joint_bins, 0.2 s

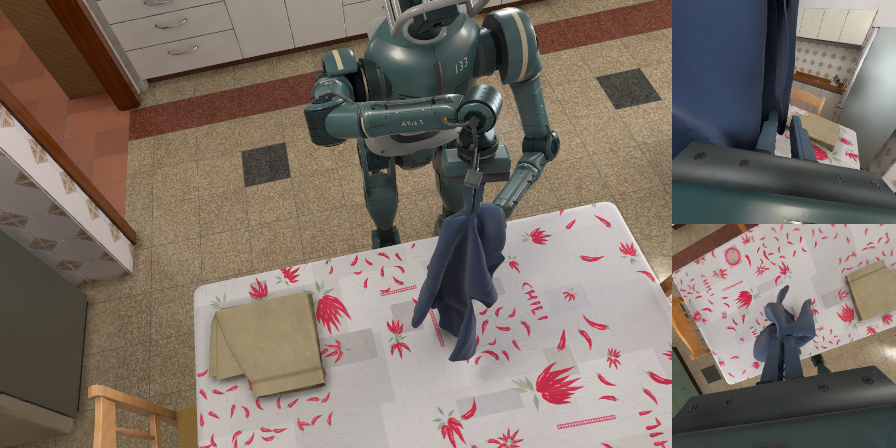R joints 124 14 -89 67 103 -104 -113, 518 -64 565, 26 -5 -96, -22 -98 -1, 4. L joints 23 17 -50 95 95 -14 -66, 476 -101 229, 46 -89 2, -89 -46 -1, 18. Torso joints 485. Base. Camera 997 -340 1404, -52 2 -85, 22 97 -11

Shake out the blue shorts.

128 128 128 128 128 128 128 0 128 128 128 128 128 128 128 41 128 128 128 128
